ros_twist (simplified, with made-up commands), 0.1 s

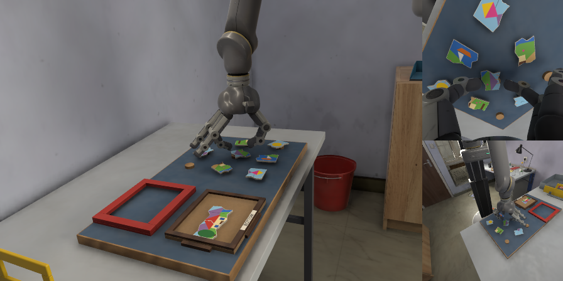R 579 36 817, 2 4 -100, 64 76 4, 42, tips 0 -34 158, 30 123 159, 0 32 160, -30 124 157. Base. Camera 37 768 1182, 62 -70 -35, -77 -63 -9

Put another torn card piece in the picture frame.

twist: {linear: {x: 0.011, y: -0.006, z: -0.018}, angular: {x: 0.00, y: -0.02, z: 0.19}}
gripper: {position: 0.042}
thumb: {thumb_x: 0.000, thumb_y: 0.000, thumb_z: 0.000}
index: {index_x: 0.000, index_y: 0.000, index_z: 0.000}
middle: {middle_x: 0.000, middle_y: 0.000, middle_z: 0.000}
ring: {ring_x: 0.000, ring_y: 0.000, ring_z: 0.000}
cmd_vel: {linear: {x: 0.000, y: 0.000}, angular: {z: 0.00}}
